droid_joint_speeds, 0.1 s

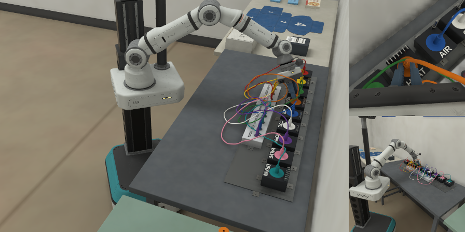R joints -68 51 69 -41 44 78, 438 659 84, 56 16 -81, 28 -96 0, 12. Torso joints 479. Base. Camera 1651 -252 994, -78 21 -59, 26 96 0

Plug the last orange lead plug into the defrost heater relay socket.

[0.00, 0.10, -0.04, -0.04, -0.04, 0.05, 1.00, -0.001, 0.000, 0.000, 0.00]
